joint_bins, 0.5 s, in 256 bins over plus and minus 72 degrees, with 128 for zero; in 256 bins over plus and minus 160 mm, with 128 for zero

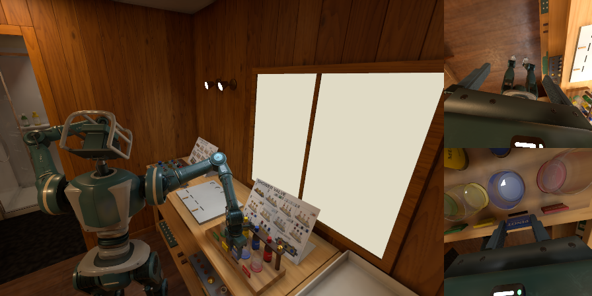R joints 132 67 81 109 -94 -59 -112, -122 -568 95, 2 -2 -100, -90 -43 -1, 49. L joints 136 30 -104 94 -50 98 -119, 400 116 435, 0 0 -100, 0 -100 0, 110. Torso joints 466. Base. Camera -834 -391 893, 93 -15 -34, -16 -99 0

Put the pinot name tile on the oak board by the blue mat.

129 131 130 126 129 131 127 91 128 128 128 128 128 128 128 255 128 128 128 128
